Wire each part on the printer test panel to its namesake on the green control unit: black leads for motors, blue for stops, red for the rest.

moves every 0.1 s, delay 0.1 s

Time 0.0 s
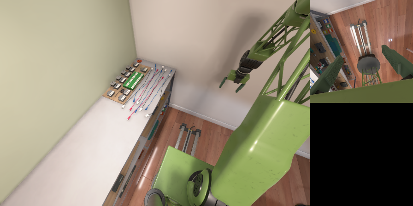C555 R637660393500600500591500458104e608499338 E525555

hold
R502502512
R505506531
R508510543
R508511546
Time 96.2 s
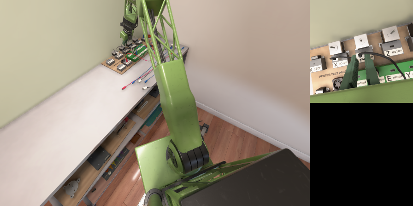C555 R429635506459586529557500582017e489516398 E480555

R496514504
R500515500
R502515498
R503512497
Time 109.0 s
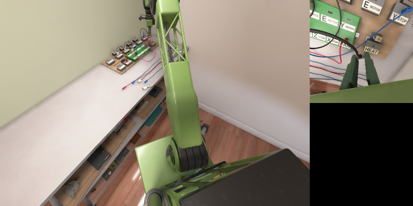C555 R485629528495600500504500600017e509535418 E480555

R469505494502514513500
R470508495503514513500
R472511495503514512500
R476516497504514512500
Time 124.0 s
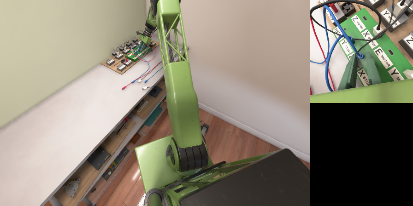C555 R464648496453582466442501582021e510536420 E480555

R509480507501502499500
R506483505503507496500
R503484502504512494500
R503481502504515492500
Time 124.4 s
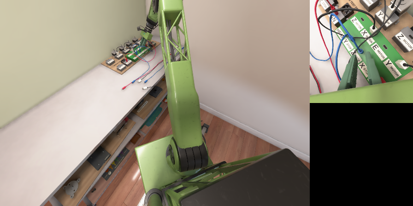C555 R467640498454584472448500586021e512532417 E480555

R504480501504516491500
R503478496504517491500
R503479490504517490500
R502483485503516490500
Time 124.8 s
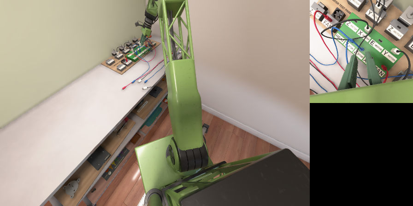C555 R468631498461591488471501596021e511520407 E480555

R501487481502516490500
R501490479501517490500
R500492478501517490500
R500495477500516489500
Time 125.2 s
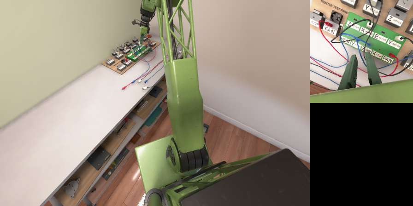C555 R469625489473596499497500600021e508507394 E480555

R501496476499516489500
R500497476498516490500
R500497475498517490500
R499498475497517490500
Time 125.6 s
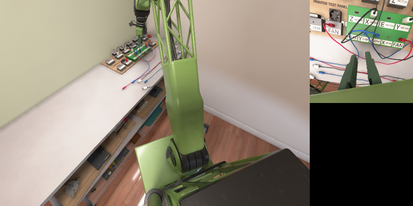C555 R469624479489599502522500598021e504499385 E480555

R499498475497517490500
R500499475496516490500
R499500475495516491500
R499499475495517491500
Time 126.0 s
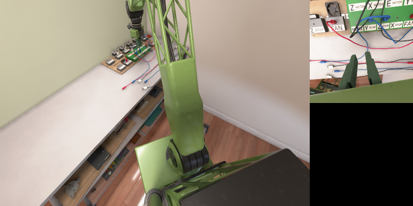C555 R469623467504600498546500589021e499496379 E480555

R499499474494517491500
R499500474493517492500
R499501474493517493500
R499501474493516493500
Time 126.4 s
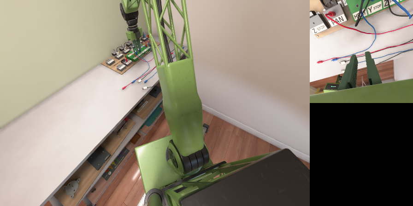C555 R468623456514598487567500574021e495495376 E480555

R498501474492516493500
R498501474492517494500
R498502474492517494500
R498502474491516495500
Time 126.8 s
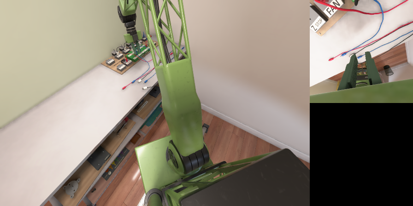C555 R467623444518594472584500555021e492496376 E480555

R497504474490516496500
R498504474490517496500
R497505475490517497500
R497506475490516497500
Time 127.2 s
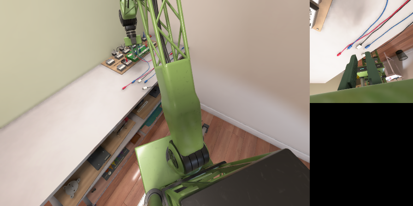C555 R466625433515588455595500532021e492497378 E480555

R498507475490516498500
R497509476490517499500
R497511479490517499500
R497514481490517500500
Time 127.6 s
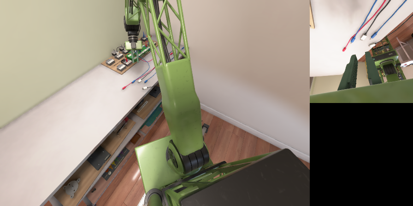C555 R465629422504580440600500507021e493499381 E480555

R497518484490517501500
R498520487490517501500
R497522491490517502500
R498523494490516503500
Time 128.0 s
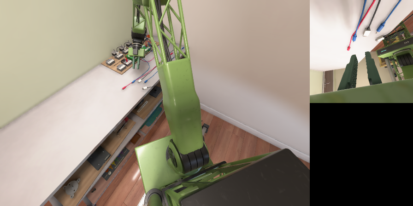C555 R464637415486570430598500481021e496504388 E480555

R498522497490516503500
R498520499491517503500
R498517500492517504500
R498514500492515505500
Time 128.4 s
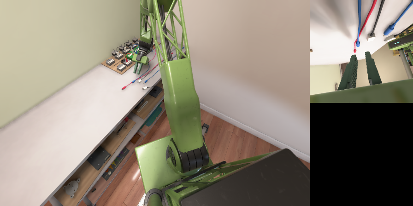C555 R463646414465558427590500457021e501512398 E480555

R499510501494512504500
R499506500496508502500
R499502500498504501500
R500501500
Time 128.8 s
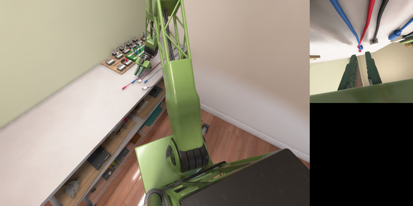C555 R462650414451550429582500443021e505517404 E480555

hold
R500500500
hold
R497501496
R492503489
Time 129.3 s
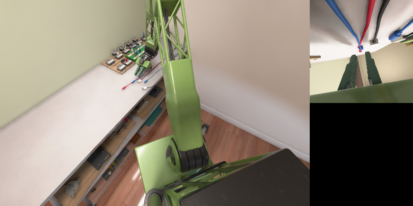C555 R462650414451550429582500443021e506518404 E480555

R489504484500501500500
R488504482
R490506485
R492510490
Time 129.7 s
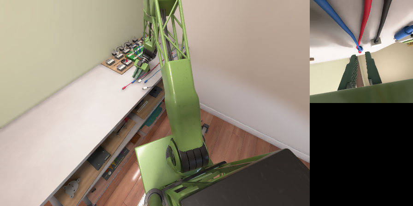C555 R458652408450550429582500442021e502517403 E480555

R497510496
R499505498
hold
hold
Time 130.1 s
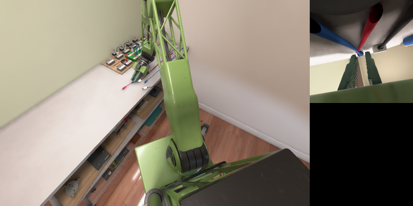C555 R456655405450550429582500442021e500518404 E480555

R500501500500500500479
hold
R500500500
hold
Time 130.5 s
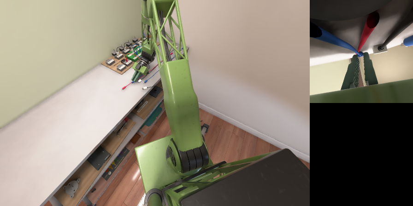C555 R456655405450550429582500442012e500519404 E480555

hold
hold
R500499500501500500500
R501493500504498497500
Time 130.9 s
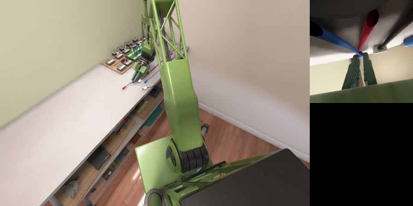C555 R456655405450550429582500442011e500518404 E480555

R501485501508495494500
R500478501512493493500
R501475501515493492500
R500471503516493491500
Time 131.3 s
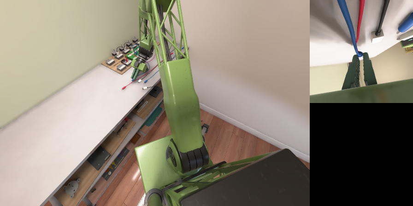C555 R456649406458561432585500448011e499510395 E480555

R498470505515492491500
R495472509515492492500
R492473514516492493500
R488478518516492493500
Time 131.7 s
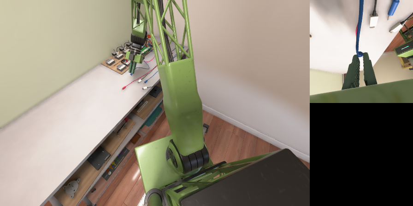C555 R455637408474580445591500458011e497495377 E480555

R484484522516492494500
R482490525517492494500
R481493527517492495500
R480497527517492495500
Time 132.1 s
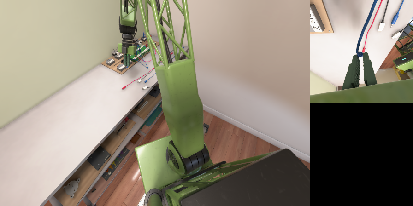C555 R450629416487591462595500468011e492489366 E480555

R480498527517493496500
R480500527518493497500
R480502528518492497500
R480505527518492497500
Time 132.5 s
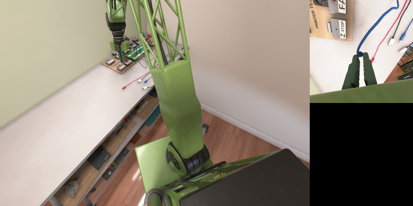C555 R440628430497599489598500481011e485489362 E480555

R481508527518492498500
R482512526518492498500
R484517523517493499500
R489518515515494500500
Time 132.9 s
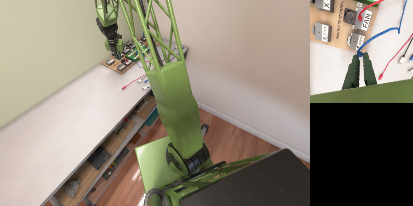C555 R432631442501599515600500493011e478491361 E480555

R495517508513494500500
R498516505512495500500
R499514504510496500500
R499509501508496500500
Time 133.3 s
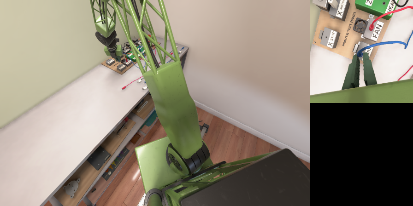C555 R428638447499594535600500502011e474493362 E480555

R500507501507497500500
R500507501507497500500
R500506501506497500500
R500505500505498501500
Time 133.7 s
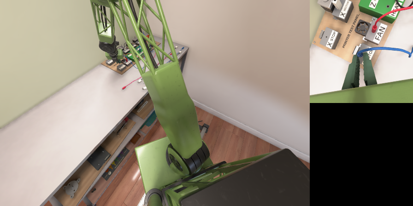C555 R428642447497589545600500507011e472494362 E480555

R500504500503499501500
hold
hold
hold
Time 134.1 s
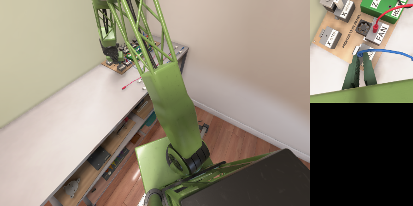C555 R428644447495587549600500509011e471494362 E480555

R500502500501499499500
R501504500
R500506501
R500506501
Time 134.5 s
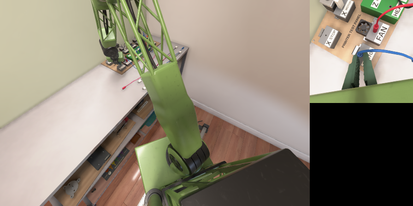C555 R428644447495586550599499510011e470495362 E480555

R500508500
R500509500
R500511500499500500500
R500512501
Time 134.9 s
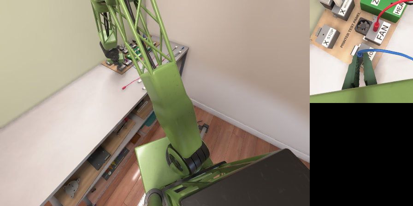C555 R428647447495586550599500510011e469497364 E480555

R500514501
R500516501
R500514501
R500512501
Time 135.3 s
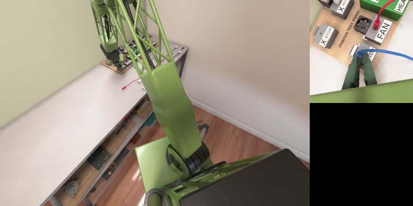C555 R428649448495586551600500510011e468498366 E480555

R500507500
R500501500498500500500
R500499500
hold
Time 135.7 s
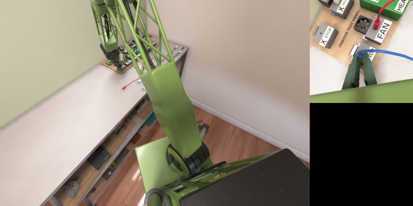C555 R428649447495586550600500510011e468498365 E480555

hold
hold
R500505500
R500510501
